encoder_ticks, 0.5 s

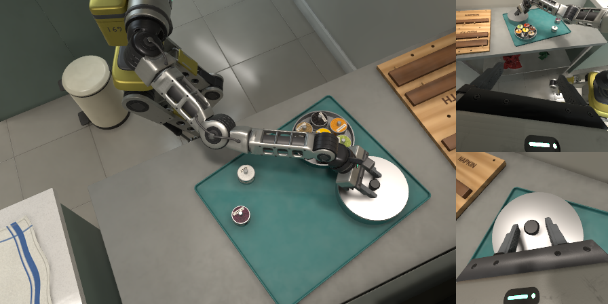R joints 56 41 -28 48 -142 50 11, 677 -529 66, 70 -24 -67, -33 -95 0, 52. L joints 67 54 -19 113 -63 90 -23, 377 163 347, 18 -80 -58, -98 -12 -13, 110. Torso joints 361. Camera 374 -933 1142, -9 43 -90, 100 2 -9
2684,2519,1728,2596,431,2618,2175,52,2805,2664,1827,3339,1328,3068,1784,110,361

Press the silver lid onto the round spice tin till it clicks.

2682,2518,1728,2594,431,2615,2175,0,2805,2664,1827,3339,1328,3068,1784,110,361
